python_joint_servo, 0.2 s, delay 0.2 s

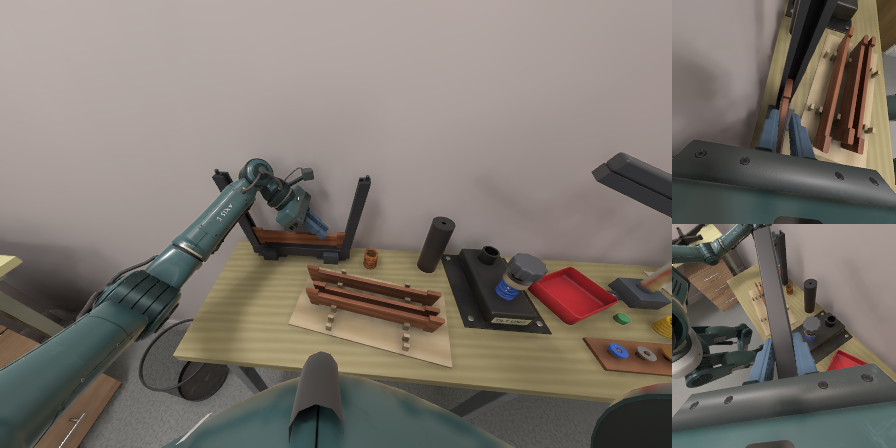R joints -54 62 98 104 -47 106 -48, 238 -468 334, 43 66 -62, 84 -55 0, 25. L joints 56 13 -40 68 -100 89 -61, 544 5 100, -10 -67 -74, -99 14 0, 16. Torso joints 302. Base. Head -3 41. Camera 114 -5 495, 76 -4 -65, -6 -100 0
right.servo_j([-0.934, 1.085, 1.714, 1.807, -0.816, 1.858, -0.836])
right.gripper.move(0.025)
left.servo_j([0.975, 0.224, -0.699, 1.188, -1.751, 1.545, -1.061])
left.gripper.move(0.016)
torso.move(0.302)
base.move(0.000, 0.000, 0.000)
head.move(-0.059, 0.713)

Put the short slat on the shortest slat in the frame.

right.gripper.move(0.001)
left.servo_j([0.944, 0.239, -0.720, 1.426, -1.709, 1.613, -0.830])
